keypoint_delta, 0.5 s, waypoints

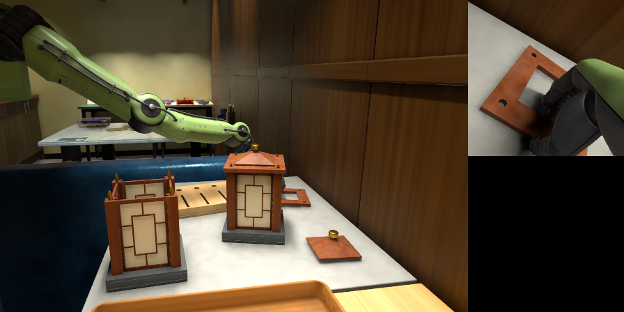R 112 383 1018, 0 100 -2, 100 0 -7, 26, tips 15 25 124, 23 66 126, 6 66 125, -10 42 57. Base. Camera 402, 0 25 97, 100 0 0

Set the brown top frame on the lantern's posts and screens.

R498449499518499499488499502t502521493i498488497m500489496r500500499 B500500500
